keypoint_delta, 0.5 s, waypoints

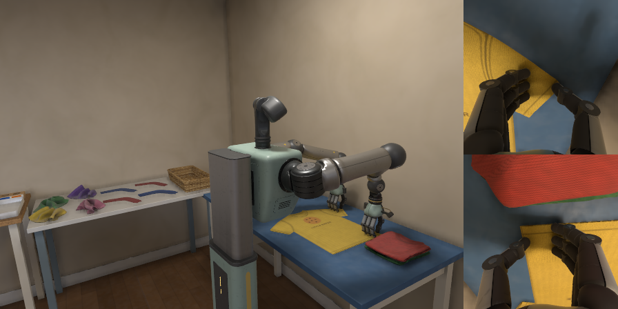R 657 699 1367, 0 100 -1, -88 0 -48, 35, tips 0 -27 145, 23 26 147, 0 26 147, -23 26 147. L 590 699 1683, 0 100 0, 87 0 49, 36, tips 0 28 145, 23 -26 146, 0 -26 146, -23 -26 146. Base. Camera 1559, -1 21 98, 100 5 0

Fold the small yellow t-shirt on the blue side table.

R501504499501501504493500500t500499500i500500500m500500500r500500500 L499504500501500500501500501t500500501i500499500m500499500r500499500 B500500500
